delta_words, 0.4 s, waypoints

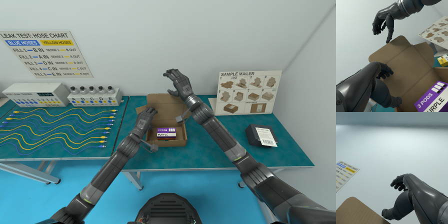R 0 340 495, -57 31 76, -19 -95 24, 68, tips 15 5 124, 21 88 126, 4 88 125, -13 89 121, -27 89 109. L -79 525 421, 22 70 67, -22 71 -67, 68, tips 15 -6 125, 21 -88 126, 4 -89 126, -13 -89 122, -28 -91 109. Base. Head 0 47. Camera 677, 0 74 67, 100 0 0

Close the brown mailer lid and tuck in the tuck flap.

R down 8 near 16 tipaway 1 tipleft 1 open 1t500500500i500500500m500500500r500499500l500501500 L left 1 away 5 tipaway 0 close 1t500500500i500499500m500500500r500500500l500500500 B500500500
